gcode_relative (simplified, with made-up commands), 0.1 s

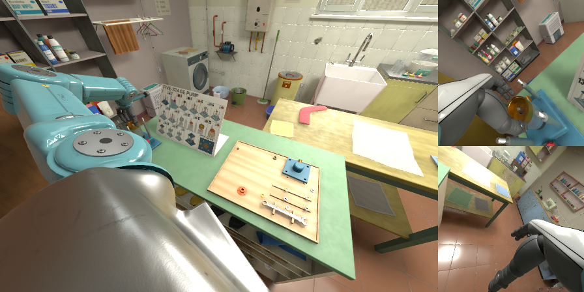R 371 -450 1142, 0 0 -100, 97 -24 0, 96, tips 15 -12 123, 21 106 124, 4 106 125. L 104 832 1021, -1 0 -100, 39 -92 -1, 62, tips 16 -8 125, 24 -85 125, 6 -85 126. Base. Head 53 45. Camera 90 65 1458, 43 57 -70, 80 -60 0

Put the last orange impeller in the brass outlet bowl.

T2 G91 G1 X2.9 Y-6.0 Z18.2 A0.0 B0.0 C-0.8 S40.8
T2 M100 (thumb) -0.5 -2.2 0.0
T2 M100 (index) 0.0 2.7 0.0
T2 M100 (middle) 0.0 3.4 0.0
